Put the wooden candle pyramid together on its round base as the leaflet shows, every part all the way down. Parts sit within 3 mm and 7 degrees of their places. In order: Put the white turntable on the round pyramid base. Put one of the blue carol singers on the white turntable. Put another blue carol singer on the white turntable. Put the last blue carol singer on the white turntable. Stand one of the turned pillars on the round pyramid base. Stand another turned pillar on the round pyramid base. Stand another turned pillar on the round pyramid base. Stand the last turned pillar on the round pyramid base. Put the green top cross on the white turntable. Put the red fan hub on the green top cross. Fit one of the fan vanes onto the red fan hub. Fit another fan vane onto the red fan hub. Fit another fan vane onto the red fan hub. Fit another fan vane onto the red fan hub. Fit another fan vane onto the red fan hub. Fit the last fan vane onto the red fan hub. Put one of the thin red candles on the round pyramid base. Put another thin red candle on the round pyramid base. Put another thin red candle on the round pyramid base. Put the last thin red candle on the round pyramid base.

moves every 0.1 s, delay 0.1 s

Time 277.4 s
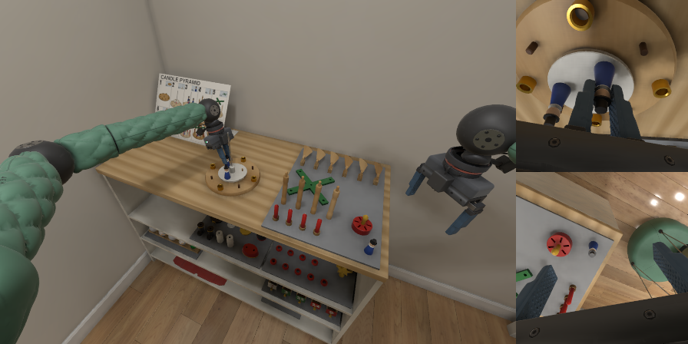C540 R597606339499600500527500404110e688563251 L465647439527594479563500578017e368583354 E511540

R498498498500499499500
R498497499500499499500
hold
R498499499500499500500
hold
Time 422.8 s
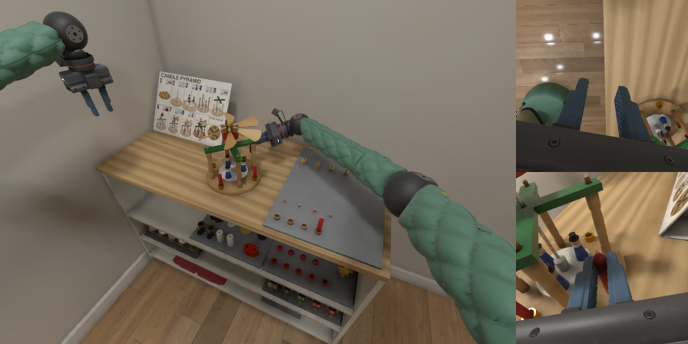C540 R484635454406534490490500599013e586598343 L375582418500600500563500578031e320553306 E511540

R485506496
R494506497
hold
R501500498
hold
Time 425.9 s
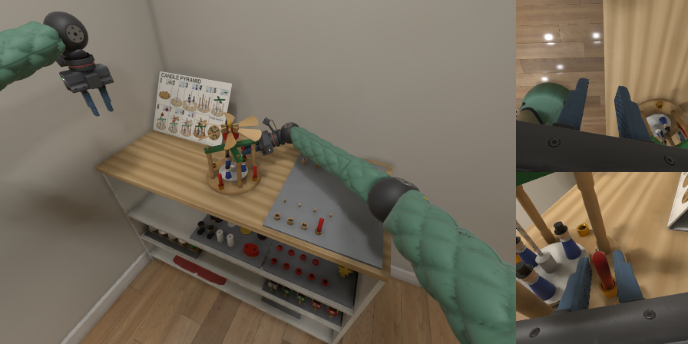C540 R479643453407536490490500599026e581602342 L376582418500600500563500578031e321553306 E511540

R522492501 L517493493500499500500
R529492501e500492503 L529501489499499499500
R535493501 L542510485498499497500
R539495502 L552515481496498495500
R536493497 L560517478495498494500
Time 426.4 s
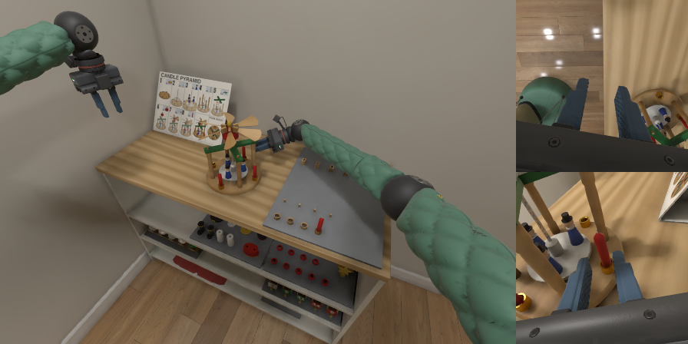C540 R494640455407536491490500599026e590599341 L390583413503600498562500579031e322554310 E511540

R529485489500500499500 L561517477495498493500
R527480476500500497500 L562517477495497493500e514507522
R532480463501500496500e548504480 L560516477494497493500
R539481455501500493500e554502474 L561516477494497492500
R541481452501499490500e555489474 L562517477495497492500
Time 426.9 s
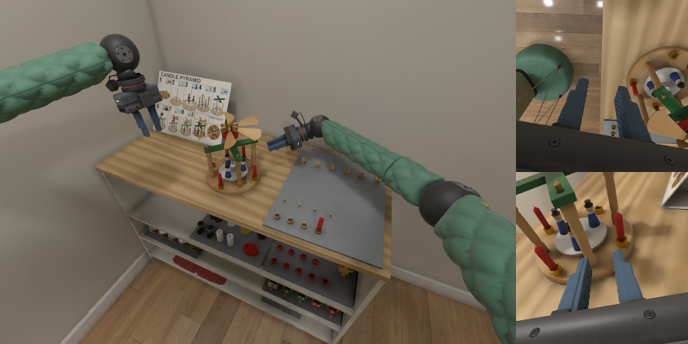C540 R511633443409540491491500600026e618599330 L423594401515598488558501582031e328557318 E511540

R541480451501499489500e554480475 L562519478495497492500
R540481452501499489500e550477473 L560517479495497492500
R541481452501500488500e546475473 L560517479495497492500
R542481451501499488500e543473472 L560517478495497492500
R543480449501499487500 L562518477495497491500
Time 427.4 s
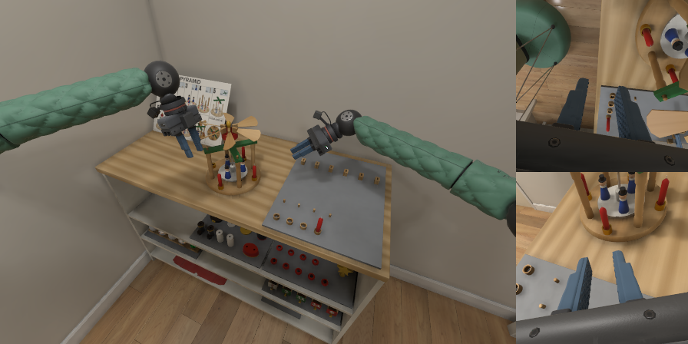C540 R532624417420559493491499600026e649585313 L456604390530593481553501585031e337564330 E511540

R543481449500499487500 L562517478496497491500
R543480450500499488500 L562516478496497492500
R543481450501499488500 L562517478496497492500
R542481451501500488500e530474464 L561517479496497492500
R542480451501500487500e527473464 L561517479496497492500
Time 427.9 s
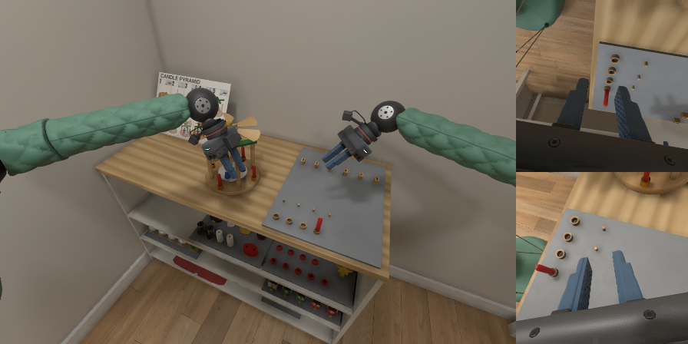C540 R555614391435576494490499600026e670570291 L489614379545586475548500588031e350576343 E511540

R544480450501499487500e526477460 L562517478496497491500
R543480451500499488500e523480460 L560517479496497491500
R543480450500500487500e522480457 L560517479496497491500
R542480450501500487500e518482458 L559517479497497492500
R542480451501499488500e516484457 L554514481498497493500
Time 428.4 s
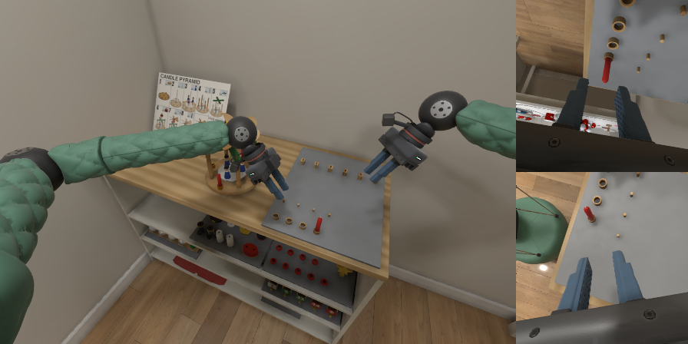C540 R578604364455589496491499600026e684558265 L522625368558576471544501590031e370590353 E511540

R542480452500499488500 L547513484498498495500
R542478451500500487500 L538512487498498496500e533517511
R541478452501500487500 L528511490e526512507
R540479452501500487500 L517510493e519511504
R541479451500500487500 L509510496
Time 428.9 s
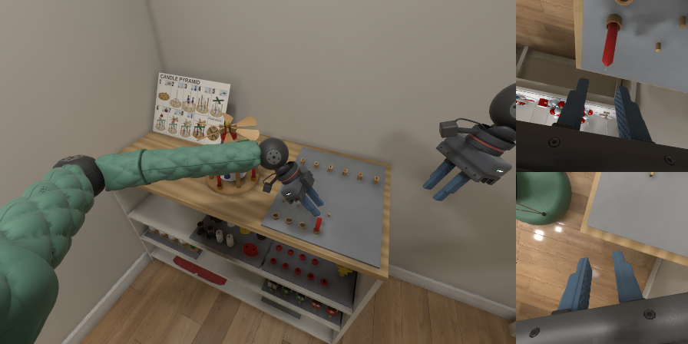C540 R601594339476597499490499600026e690551236 L543632361564571471541501591031e384598358 E511540

R542478451500500487500 L502507499
R540479453500499488500
R538480456500500490500
R532483461500500493500
R526486469500500495500
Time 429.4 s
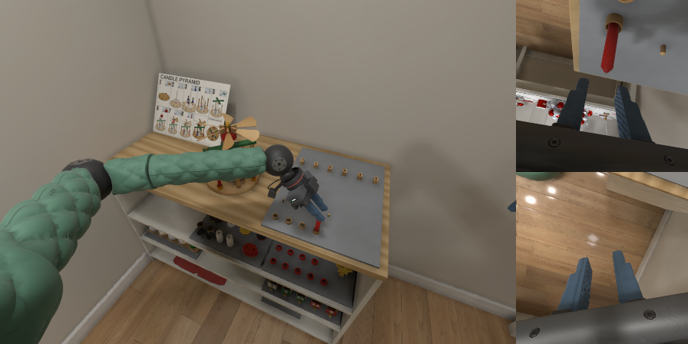C540 R623583314496600500490499600026e691551206 L545635361564571471541500591031e385599359 E511540

R521490475
R514496483499500498500
R507502490
R501504496
hold
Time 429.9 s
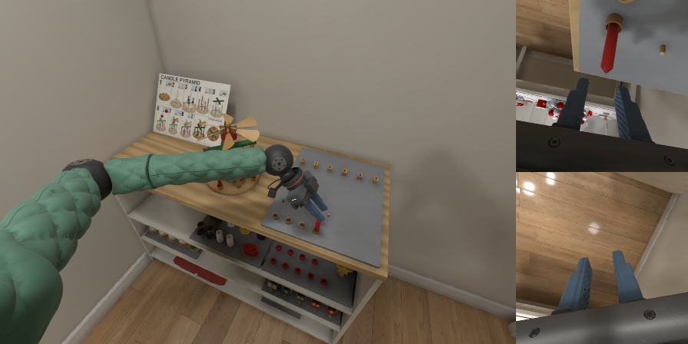C540 R631582305500600500490500599026e689551196 L545635361564571471541500591031e385600359 E511540

R499499499
hold
hold
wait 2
R497499500 L497499500
R496499500
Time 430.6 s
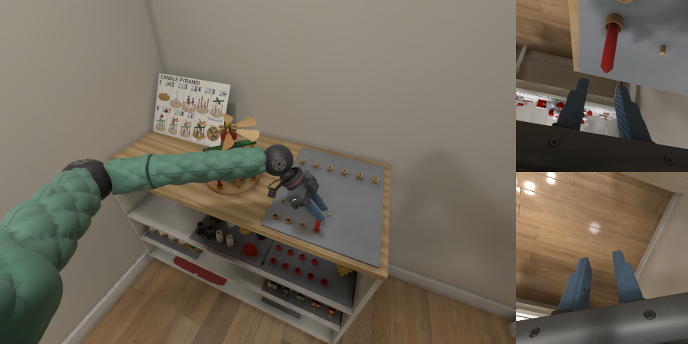C540 R631582305500600500490500599026e689551196 L545635361564571471541500591031e384599359 E511540

hold
L499499499
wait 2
L499503499
L499509499
L499514499
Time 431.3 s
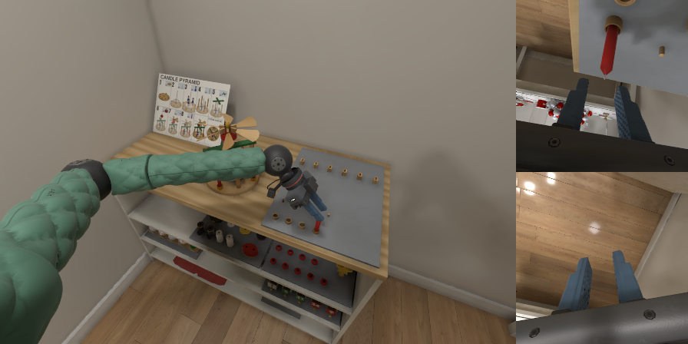C540 R631582305500600500490500599026e689551196 L545636361564571471541500591031e384601358 E511540

L499515499
L499514499501500500500
L499511499
L498508499
L498504499500500500469
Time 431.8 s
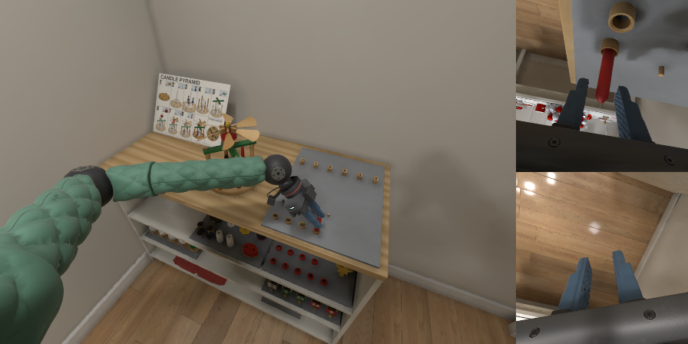C540 R631582305500600500490500599026e689551196 L545644361564571471541500591031e384604357 E511540

L499501500
hold
hold
hold
hold
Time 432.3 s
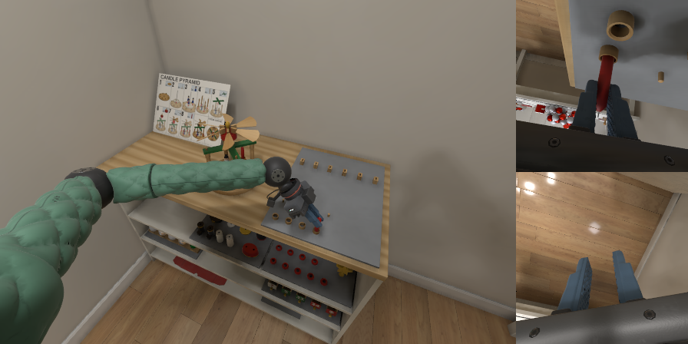C540 R631582305500600500490500599026e689551196 L544645361564571471541500591012e384605357 E511540

hold
L499493499
L499484499e502492505
L499473499e502487507
L499463499e502486507
L499450499e503480509
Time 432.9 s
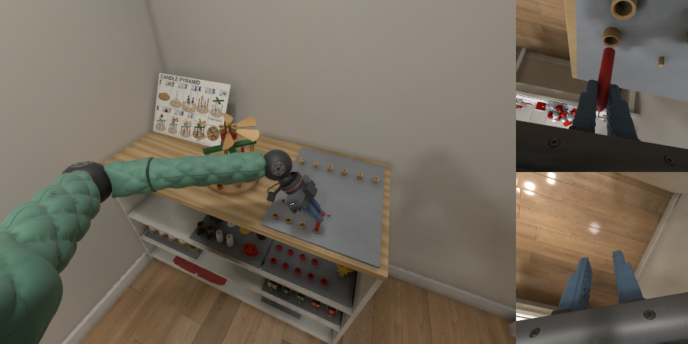C540 R631582305500600500490500599026e689551196 L544635361564571471541500591012e384599359 E511540

L499440499e504472512
L498434500e504470512
L497432501e504471511
L488437508e497473506
L476447517e487477500
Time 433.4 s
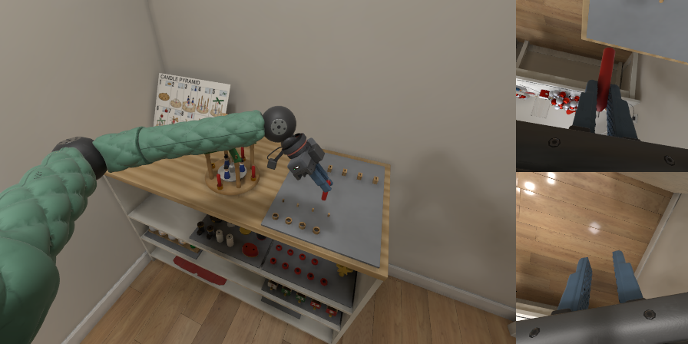C540 R631582305500600500490500599026e689551196 L542602363564571472541500591012e383583364 E511540

L463459528e476484493
L453475535e472491488
L448486540e468496484
L448491540e471497484
L448492541e474497485
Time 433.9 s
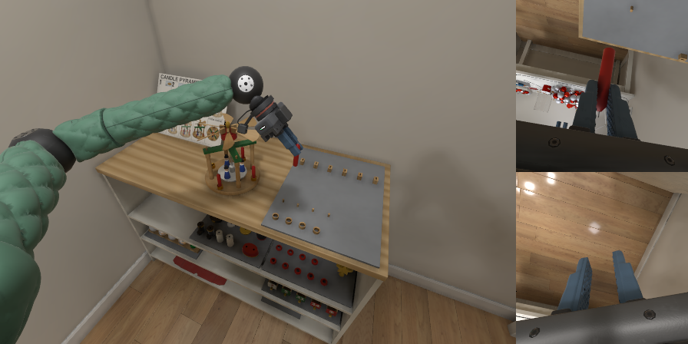C540 R631582305500600500490500599026e690551196 L518588382565571471541500591012e367577356 E511540

L450493539e479497487
L450492539e482498488
L448492540e484497489
L448493540500500500500e487496491
L448493540e490496493
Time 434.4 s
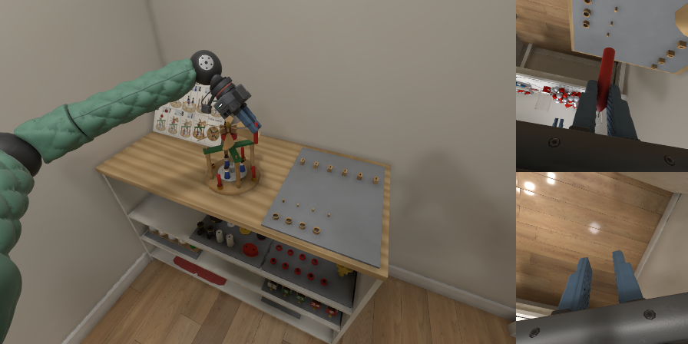C540 R631582305500600500490500599026e690551195 L490584405565571471541500591012e355574348 E511540

L448493539e494496496
L448492540e496495498
L447491541e499495500
L449492540e502496502
L448492540e504494504
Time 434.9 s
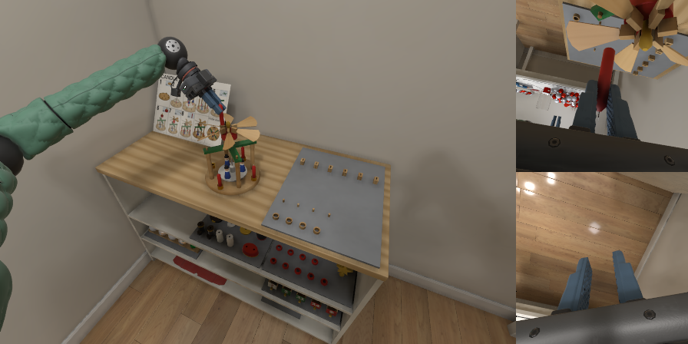C540 R631582305500600500490500599026e690551195 L462581427565570471541500591012e351571345 E511540

L449493539e508493508
L451500538e511495510
L457511534
L467530526
L480548516
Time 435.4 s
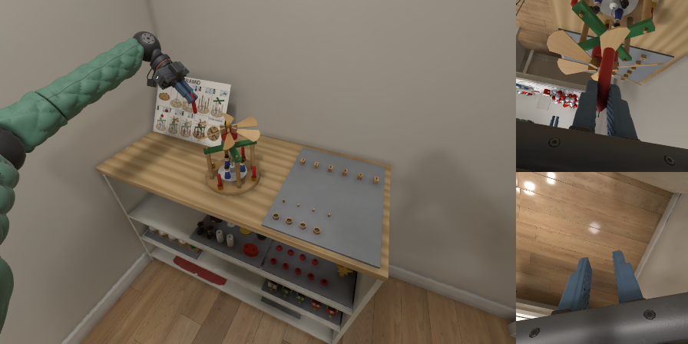C540 R631582305500600500490500599026e690551195 L438586446565570471541500591012e353570347 E511540

L490559507e507521502
L496565501e506523500
L500563499e507523500
L501559499e510524502
L501550498e510522502
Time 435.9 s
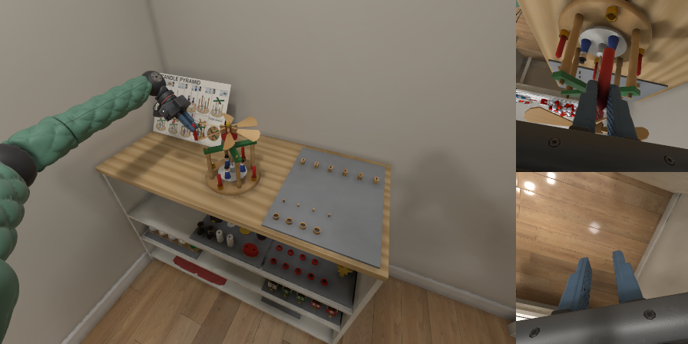C540 R631582304500600500490500599026e690551195 L436619448565571471541500591012e354582345 E511540

L502541498e510517503
L510530494
L522519488
L528512486
L526508487
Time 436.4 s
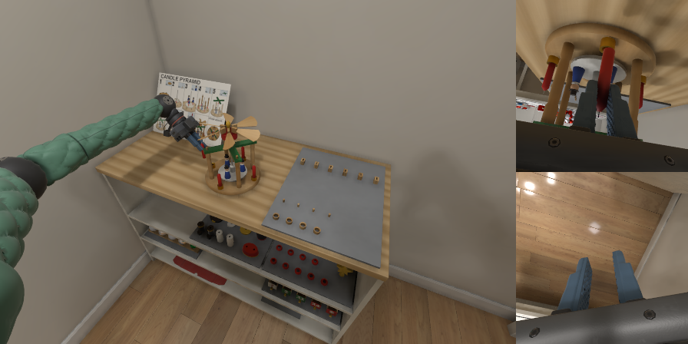C540 R631582304500600500490500599026e690551195 L444635444564571471541500591012e356589344 E511540

L518508491
L509508495
L502505498
hold
hold
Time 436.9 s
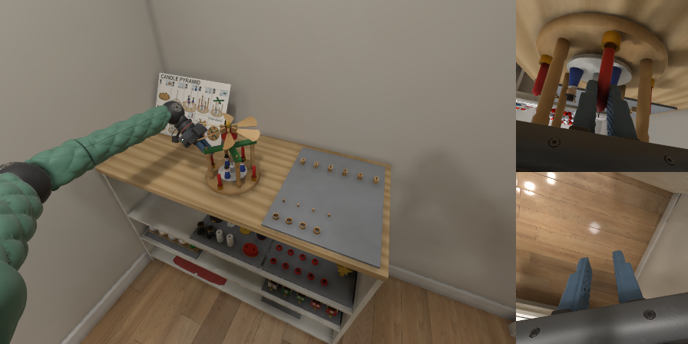C540 R631582304500600500490500599026e690551195 L449639442564571471541500591012e357591344 E511540

L499501499
L500504499
L500506499
L500507499e507502505
L499508499
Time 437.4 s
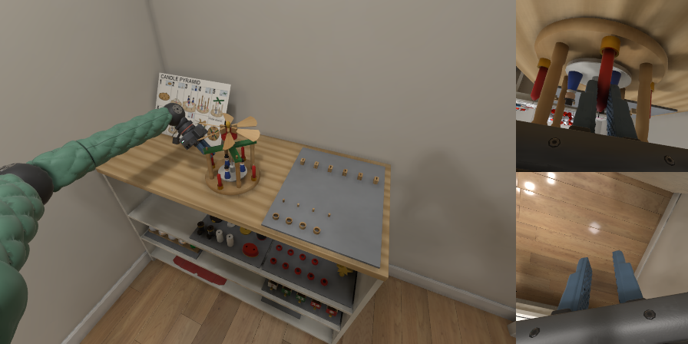C540 R631582305500600500490500599026e690551195 L449641442564571471541500591012e357592345 E511540

L499507499
L499504499
hold
L500501499
hold
L500501499500500500513
hold
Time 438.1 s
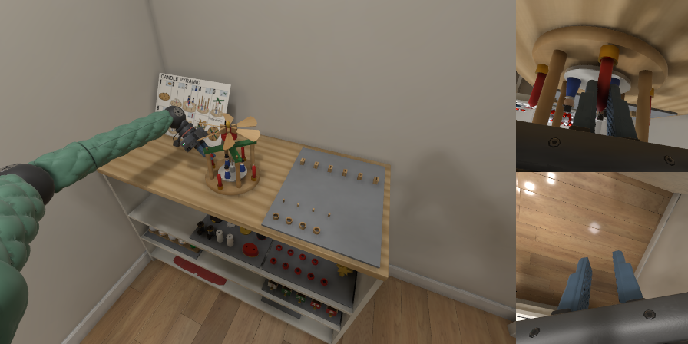C540 R631582305500600500490500599026e690551195 L449643442564571471541500591012e358593345 E511540

hold
hold
L498496499
L494492501
L490488503
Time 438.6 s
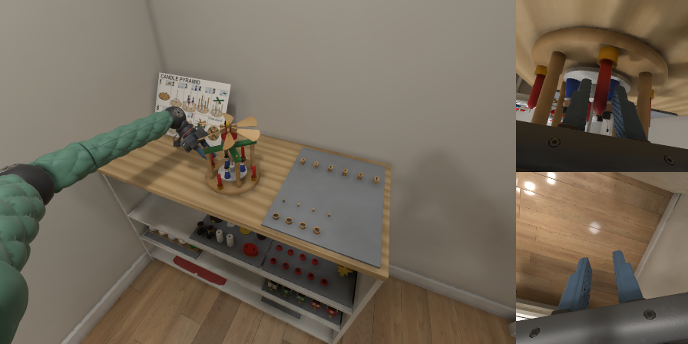C540 R631582304500600500490500599026e690551195 L449643442564571471541500591025e357592344 E511540

L486482503
L481477501
L472475494
L463475486500500499535e479486487
L457476482
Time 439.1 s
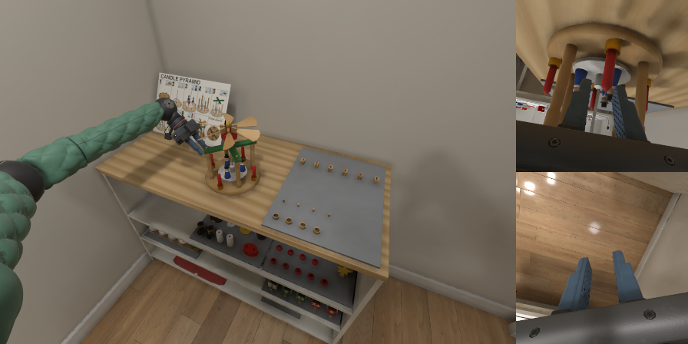C540 R631582304500600500490500599026e690551195 L438633441564571471541500591025e349586339 E511540

L457478482
L460481483
L467484486
L474489490
L480493491
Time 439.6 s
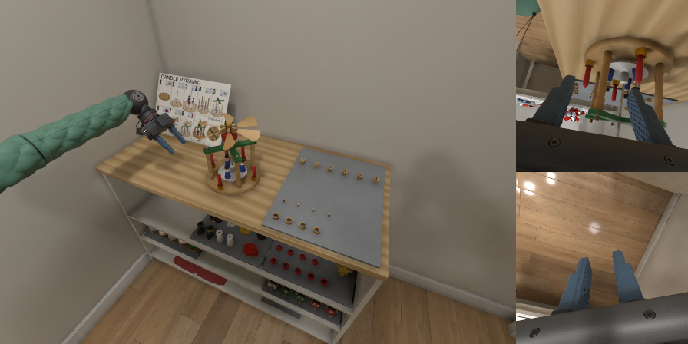C540 R631582305500600500490500599026e690551196 L418623433565570472540500591060e338581329 E511540

L488500493
L494504496
hold
L500500500
hold
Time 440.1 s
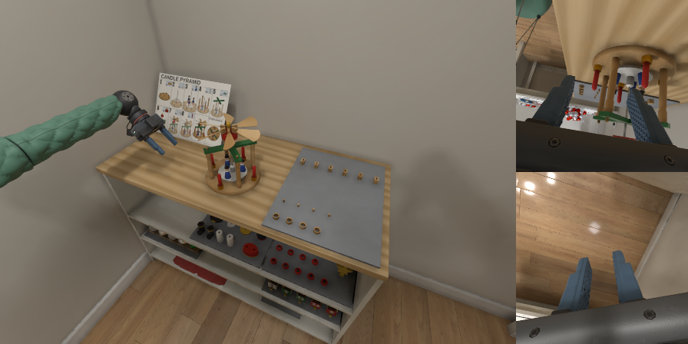C540 R631582305500600500490500599026e690551195 L413624431565570471541500591060e336581327 E511540

hold
hold
hold
L501498498
hold
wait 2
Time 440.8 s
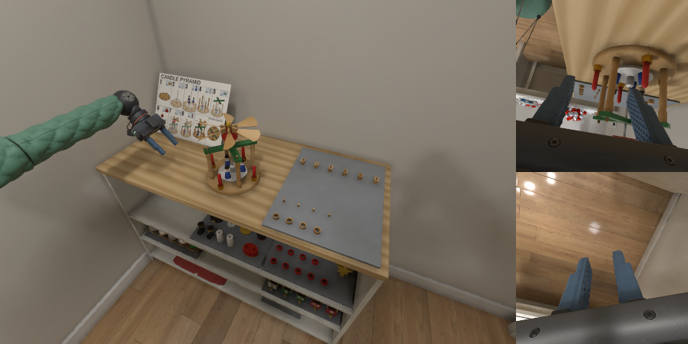C540 R631582305500600500490500599026e690551195 L413624431565570471541500591060e336581327 E511540

hold
hold
hold
hold
hold
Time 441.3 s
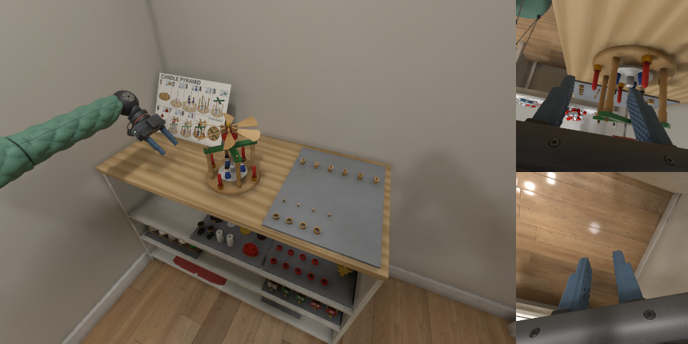C540 R631582305500600500490500599026e690551195 L413624431565570471541500591060e336581327 E511540

hold
hold
hold
hold
hold
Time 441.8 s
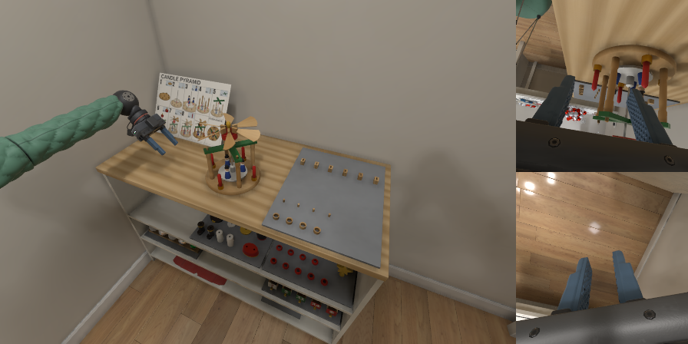C540 R631582305500600500490500599026e690551195 L413624431565570471541500591060e336581327 E511540

done
